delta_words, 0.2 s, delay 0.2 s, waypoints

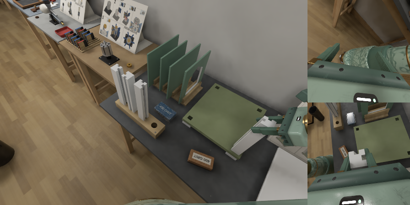R 343 436 243, -48 76 44, 67 -1 74, 36. L -354 729 -14, 55 62 56, 83 -40 -38, 110. Base. Head -2 52. Camera 1475, 0 79 61, 100 0 0

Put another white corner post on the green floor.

R up 1 tipaway 0 open 26 L right 0 B500500501
